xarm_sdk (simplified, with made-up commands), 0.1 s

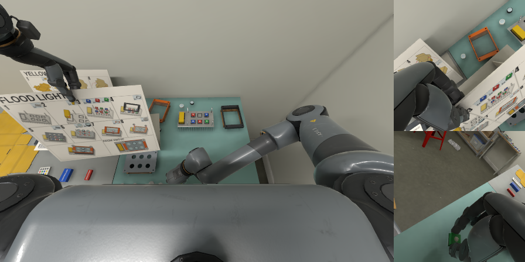R 191 83 41, 1 -1 -100, -37 93 -1, 4, tips 15 33 123, 25 61 125, 6 44 67, -13 40 59. L 404 385 377, -50 -2 -86, -86 -4 50, 0, tips 17 -37 123, 24 -52 125, 6 -50 125, -14 -42 56. Base. Head 0 62. Camera 115 2 687, 47 0 -88, 0 -100 0
right.set_servo_cartesian([191.0, 82.9, 40.6, -179.2, 0.3, -158.3])
right.set_gripper_position(32)
right.move_thumb(15.4, 32.5, 123.5)
right.move_index(24.8, 61.4, 125.3)
right.move_middle(5.6, 43.8, 66.7)
right.move_ring(-13.3, 40.5, 58.7)
left.set_servo_cartesian([404.2, 385.1, 377.5, 149.7, -0.1, -87.4])
left.set_gripper_position(0)
left.move_thumb(17.2, -37.2, 123.1)
left.move_index(23.9, -51.7, 124.8)
left.move_middle(5.6, -50.4, 124.9)
left.move_ring(-13.5, -42.5, 56.2)
base.move(0.0, 0.0, 0.0)
head.move(-0.1, 61.9)

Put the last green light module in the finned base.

right.set_servo_cartesian([239.2, 67.9, 58.5, -179.1, 0.7, -176.3])
right.set_gripper_position(0)
right.move_thumb(18.3, 44.7, 120.1)
right.move_index(23.8, 48.8, 120.6)
right.move_middle(5.6, 43.9, 63.7)
right.move_ring(-13.3, 41.5, 56.7)
left.set_servo_cartesian([403.7, 383.8, 378.8, 149.6, 0.0, -87.4])
left.move_thumb(20.0, -62.8, 111.3)
left.move_index(22.9, -38.0, 118.9)
left.move_middle(5.6, -40.3, 119.5)
left.move_ring(-13.4, -42.5, 56.1)
head.move(-0.1, 61.8)
